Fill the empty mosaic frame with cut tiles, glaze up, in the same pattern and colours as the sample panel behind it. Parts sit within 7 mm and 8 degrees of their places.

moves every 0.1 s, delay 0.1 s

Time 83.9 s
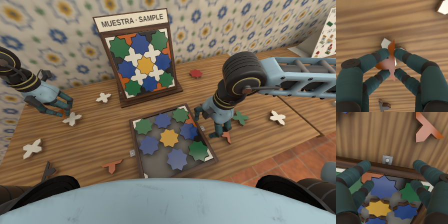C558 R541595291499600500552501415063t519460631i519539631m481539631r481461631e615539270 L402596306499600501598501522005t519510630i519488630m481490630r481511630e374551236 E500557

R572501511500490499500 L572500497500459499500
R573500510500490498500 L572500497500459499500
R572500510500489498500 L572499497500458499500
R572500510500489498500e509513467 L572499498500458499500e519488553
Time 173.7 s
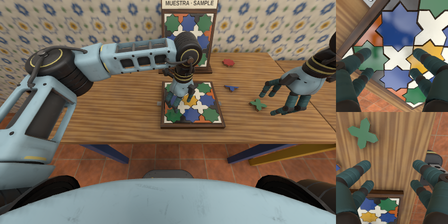C558 R596583305500600500504500400063t519460631i519539631m481539631r481461631e628549239 L512597316500600500571500571062t519539631i519461631m481461631r481539631e439547300 E500557

L432489491
L429490491
L429491491
L428491491
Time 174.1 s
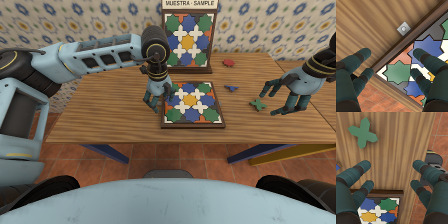C558 R596583305500600500504500400063t519460631i519539631m481539631r481461631e628549239 L491593314501600501571499570063t519539631i519461631m481461631r481539631e420546296 E500557

L428491491
L428491491
L428491491
L428492490
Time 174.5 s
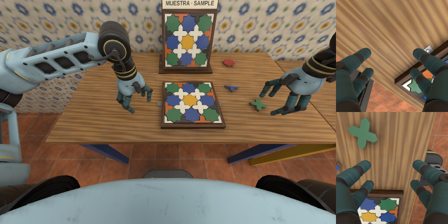C558 R596583305500600500504500400063t519460631i519539631m481539631r481461631e628549239 L469590312501600501571499570063t519539631i519461631m481461631r481539631e400547286 E500557

L428492491
L428492490
L428491491
L428491491
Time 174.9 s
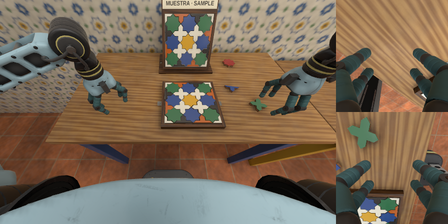C558 R596583305500600500504500400063t519460631i519539631m481539631r481461631e628549239 L446588310501600500571499570063t519539631i519461631m481461631r481539631e385548270 E500557

L428491491
L429491490
L433492491
L439493491
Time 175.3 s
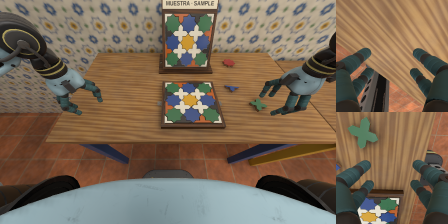C558 R596583305500600500504500400063t519460631i519539631m481539631r481461631e628549239 L424585307501600500571499570063t519539631i519461631m481461631r481539631e377549252 E500557

L449494493
L461495494
L475497496
L487498498
